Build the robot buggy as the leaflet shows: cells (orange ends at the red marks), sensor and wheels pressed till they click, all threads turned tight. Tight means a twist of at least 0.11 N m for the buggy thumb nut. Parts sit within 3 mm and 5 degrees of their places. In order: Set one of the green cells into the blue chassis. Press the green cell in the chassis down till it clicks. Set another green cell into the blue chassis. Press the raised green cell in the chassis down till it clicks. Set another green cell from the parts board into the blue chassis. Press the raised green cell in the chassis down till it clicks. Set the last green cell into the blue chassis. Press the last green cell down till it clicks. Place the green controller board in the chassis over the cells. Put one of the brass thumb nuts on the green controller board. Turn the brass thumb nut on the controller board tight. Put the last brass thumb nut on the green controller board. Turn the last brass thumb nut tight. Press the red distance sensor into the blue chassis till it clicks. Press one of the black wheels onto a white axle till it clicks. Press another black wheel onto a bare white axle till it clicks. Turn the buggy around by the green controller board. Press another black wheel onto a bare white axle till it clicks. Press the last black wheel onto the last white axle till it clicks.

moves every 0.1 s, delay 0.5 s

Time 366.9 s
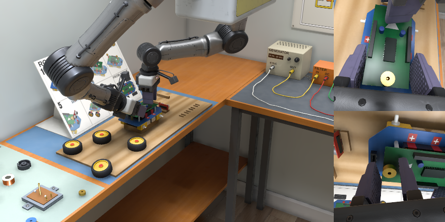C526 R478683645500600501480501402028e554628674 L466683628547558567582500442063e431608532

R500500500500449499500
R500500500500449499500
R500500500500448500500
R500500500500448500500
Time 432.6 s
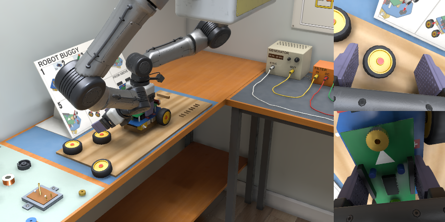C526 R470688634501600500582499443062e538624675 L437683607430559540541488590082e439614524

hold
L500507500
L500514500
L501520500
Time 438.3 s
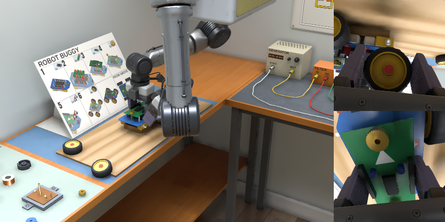C526 R470688634501600500582499443062e538624675 L482683610453582532442499419063e502632514

L499526501
L499529501501500499500
L497524502
L495516503
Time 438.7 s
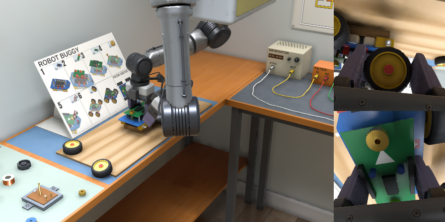C526 R470688634501600500582499443062e538624675 L482684610453582532442500418063e502633514

L496508503
hold
hold
L499500500
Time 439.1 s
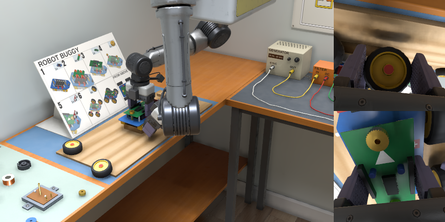C526 R470688634501600500582499443062e538625675 L481695610454582533443500418063e503633516

L498500501
L496500502
L496500502
L496500503
L495500503
R501500499500499500500 L494500504
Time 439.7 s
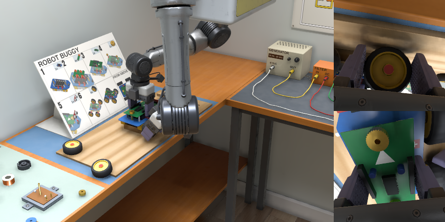C526 R470688634501600500582499443062e538624675 L480698611454582533442501418063e502634518

R503501498499498499500 L495500503e493501503
R505501497 L494500504
R506501496498497498500 L492500505
R508502494498496497500 L491500506
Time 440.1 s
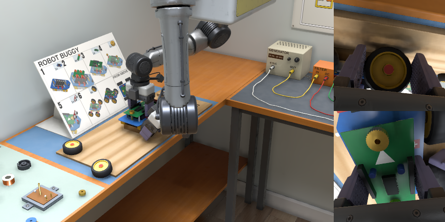C526 R470688634501600500582499443062e538624675 L479698612454582533442501418063e501634519

R509502493498495497500 L490500507
L490500506
hold
hold
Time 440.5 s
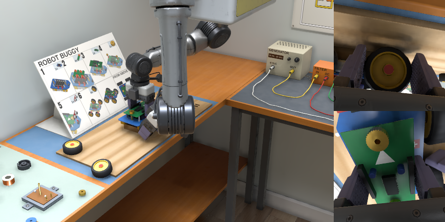C526 R470688634501600500582499443062e538625675 L478698613454583533442501418063e499634520

R507502494498496497500 L492500504
R505501496498497498500 L494500503
R503501497499498499500 L497500501
R501500498500499500500 L499500500
R501500499 L500500499
R500500499 L502500498
R500500499500500500500 L502500498500500500500
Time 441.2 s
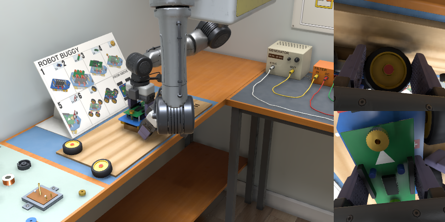C526 R470688634501600500582499443062e538625675 L477698613454583533442501419063e499634520

R500500500
hold
hold
L501500499500500500518
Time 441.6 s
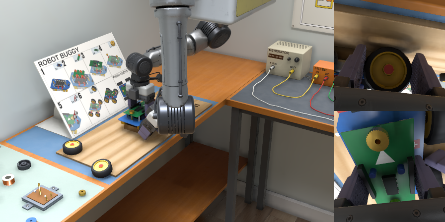C526 R470688634501600500582499443062e538625675 L477698613454582533442501418063e500634520

hold
hold
hold
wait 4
L501495499
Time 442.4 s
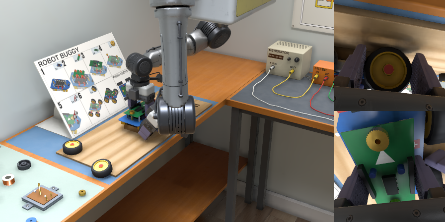C526 R470688633501600499582499443062e538625675 L478698613454583533442501418065e500634520

L503485497
L503479495498505498500
L500482491495515495500
L495488489493522492500e459494483
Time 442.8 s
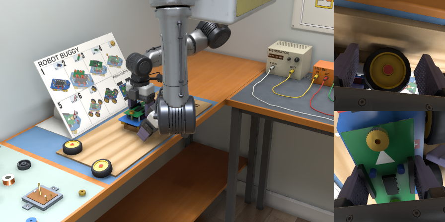C526 R470688633501600499582499443062e538625675 L478698612454583533442501418081e500634519

L492495488491525491500e451492488
L490499489489526492500e450491494
L490500489488526492500
L490500488488526493500
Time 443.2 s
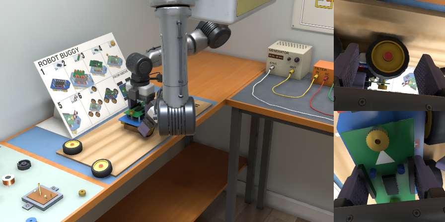C526 R470688634501600499582499443062e538625675 L479691611458584534438500422081e500633517

L489500488488526495500
L488499488487526496500
L487499488486526497500
L486499488486525498500
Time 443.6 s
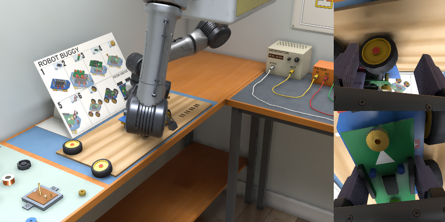C526 R470688634501600499582499443062e538624675 L476689606480593532414500449081e481630511

L485499489487525500500
L484499489487526501500
L482499489486526503500
L481499490487526504500
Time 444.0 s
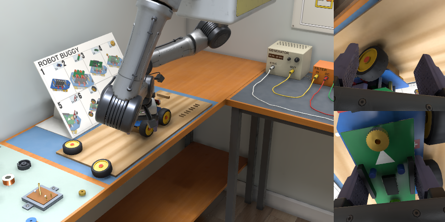C526 R470688634501600499582499443062e538624675 L471689601497598519401500485081e464626512

L481498491488526505500
L480498491488525506500
L478498493488525507500
L477498494489525508500
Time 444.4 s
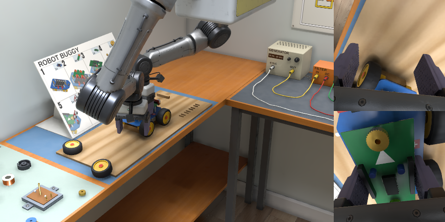C526 R470688634501600499582499443062e538624675 L465689596500600499403500523081e452622517

L476498494491526509500
R500496500 L475498495492526510500
R500488500 L474497496492525511500
R500481500 L474497498493525512500
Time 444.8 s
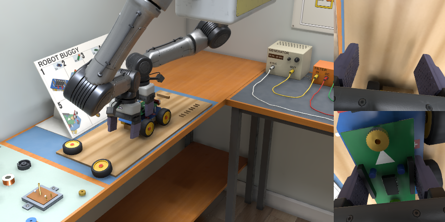C526 R470688634501600499582499443062e538624675 L456688592489598483418500557081e444618523

R499480501 L473497499495526513500e485487504
R499484500500494500500 L472497499496526513500
R499491500500485500500 L471497499497525513500
R499496500500472500500 L472497500498525513500
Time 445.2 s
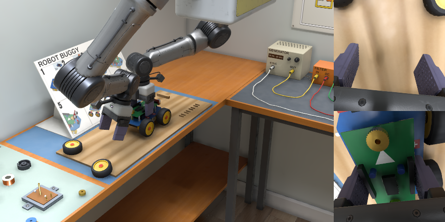C526 R470687633501600500582499443062e538624675 L446687590468592479445500584081e438614527

R500499500500459500500 L472497502500526513500
R500499500500452500500 L471497502501526513500
R499499500499450500500 L471497503502525513500
R500498500499449500500 L473497503503525513500
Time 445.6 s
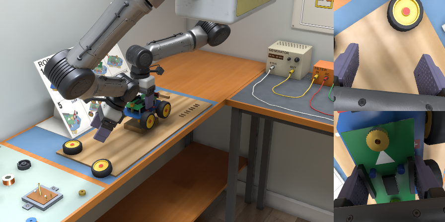C526 R470680634500600500586500448062e538623678 L434686589445582489481500598081e432609529

R500498501500449500500 L475498503504524512500
R500498500500450500500 L480501502504520509500e494490494
R499499500500450500500 L486506502503513506500
R500499501500449500500 L493507502502507503500
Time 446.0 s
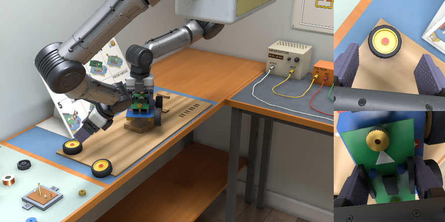C526 R470680633500600500600500506062e533618683 L422684590430570513518500598081e427603526

R500498501500449500500 L498505501
R500498500500449500500
R499498499500449500500
R500498500500450500500
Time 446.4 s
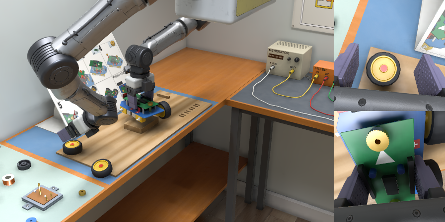C526 R470680633500600499569500573062e526611689 L412684591428558539548501588081e424598522

R500498501499450500500
R500498501499455500500
R499498500500465501500
R500499500500478501500
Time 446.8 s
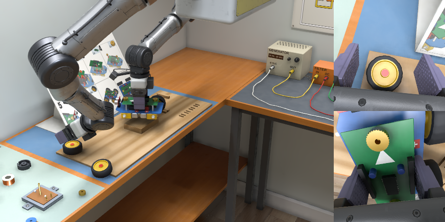C526 R470680633501600500500500600062e518604692 L411686591429556543551500586081e424598522

R500499500500490500500
hold
hold
hold
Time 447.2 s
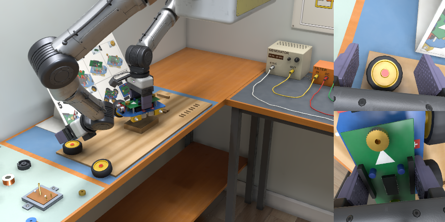C526 R470680634501600499437501577062e511596693 L411686591429556542551500586081e424598522

R500508500 L500507500
R500516500 L500514500501500500500
R500518500 L501520500
R500513500 L501522500
R500507500 L500518501
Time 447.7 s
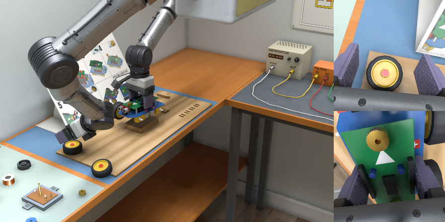C526 R470680634501600499426501568062e509594693 L411686591429556542551500586081e424598522

L500513500
hold
L499502500
hold
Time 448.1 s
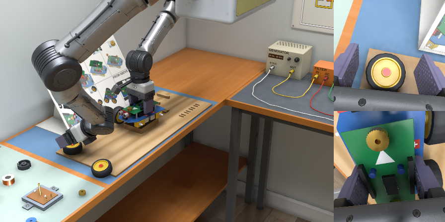C526 R470686633501600500426501568062e509597691 L411691591429556543551500586081e426602524

hold
L500500500500500500470
hold
hold
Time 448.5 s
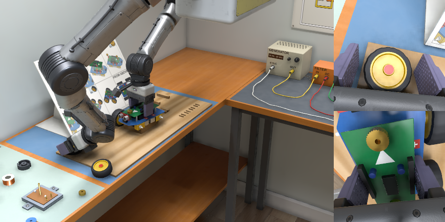C526 R470688633500600500426500568062e510598690 L411697591429555543551500586081e429605526

hold
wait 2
L500498500
L502489500500499500500
L505480500499497499500
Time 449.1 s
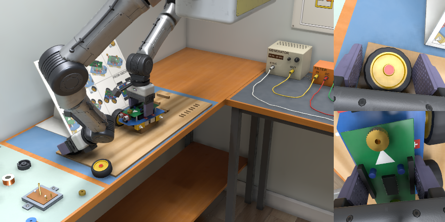C526 R470688633500600500426500568062e510598690 L411697591429556543551500586068e429605526

L517481499497489495500e495494497
L531488498496480490500e502504504
L542495497496475487500e508512508
L544498496496474487500
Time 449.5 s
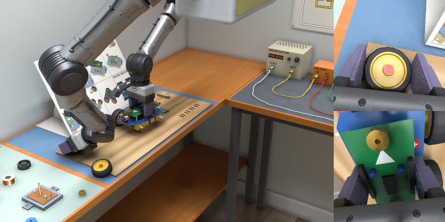C526 R470688633500600500426500568062e510598690 L411697591429556543551500586064e429605526

L544498496497474486500
L543498498498474486500
L542498499500474486500
L542498500502474486500
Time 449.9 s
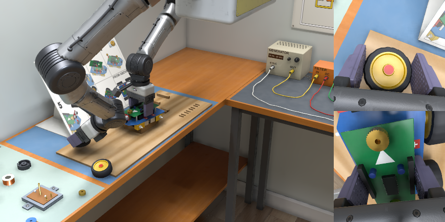C526 R470688633500600500426500568062e510598690 L420690590428564526533499594064e427603525

L540497501503474487500
L539497503504474487500
L538498504505474487500
L537498505507474488500
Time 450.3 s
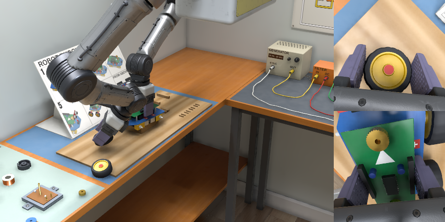C526 R470688633500600500426500568062e510598690 L439689589438579497495500600064e433610528

L535498507508474489500
L533497509509474489500e518510495
L531497511510474490500
L529497512511474491500
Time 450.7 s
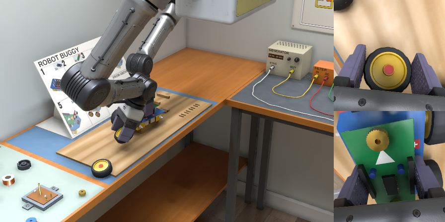C526 R470688633500600500426500568062e510598690 L456688589460589481457500591064e441617529

L527498513512474492500
L525497515513475494500
L523497517513475495500
L521497518514474496500
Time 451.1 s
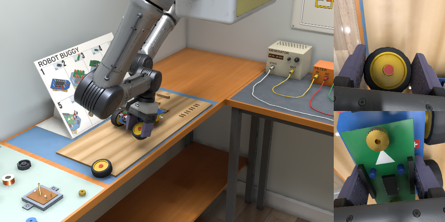C526 R470688633500600500426500568062e510598690 L471687592483597481426500568064e450623527

L518497519514474497500
L517497519514474499500
L515497521514474500500
L514497521514474502500
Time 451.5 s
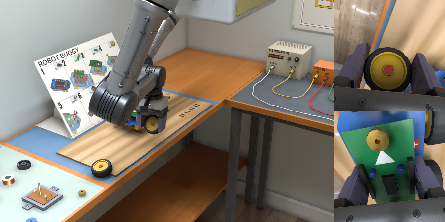C526 R470688633500600500426500568062e510598690 L482685598498600495406500535064e459627523

L511496522514475503500
L510496522514475504500
L508496523513474506500
L508497523512474507500e540505511
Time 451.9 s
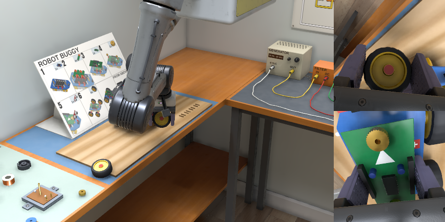C526 R470688633500600500426500568062e510598690 L490684606500599515400500497064e471630520

L507497522511475508500e538503515
L504498521510477508500
L500501518507484506500
L496504513504490504500
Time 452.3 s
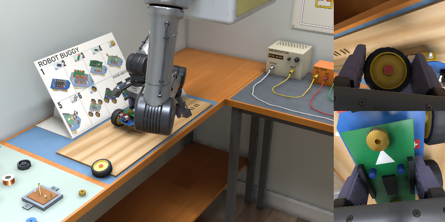C526 R470688633500600500426500568062e510598690 L495683615486594533408500460064e486633520

L496504507
hold
L500500500500500500500
hold
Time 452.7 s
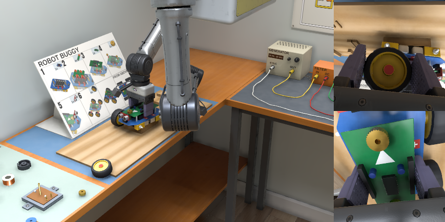C526 R470688633500600500426500568062e510598690 L497682625464585538428500431064e503635525

L500501500
L499508500
L499517500
L498526500
L497529500
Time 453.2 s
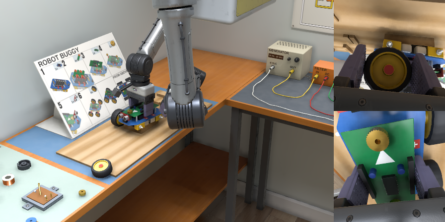C526 R470688633500600500426500568062e510598690 L496683627460584537432500427064e506635529

L496524502
L495515504
L496507503
hold
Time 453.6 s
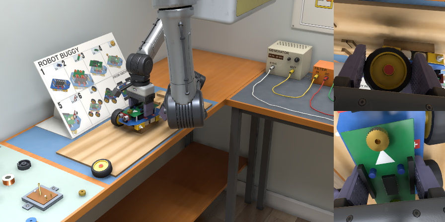C526 R470688633500600500426500568062e510598690 L496688627460584537432500427064e506635530

hold
hold
L499500501
L498501501
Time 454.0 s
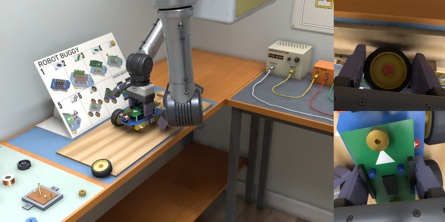C526 R470688633500600500426500568062e510598690 L494697628460584537432500427064e505636533

L497500502
L497500503
L496500504
L496500504e494501504
R501500499499501499500 L494500505
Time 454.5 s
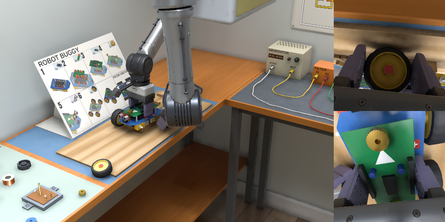C526 R470688633500600500426500568062e510598690 L494697628460584537432500427064e505636533

R502500498 L495500505
R504500496498502498500 L495500504
R506500495497503497500 L493499506
R507500493 L492499507
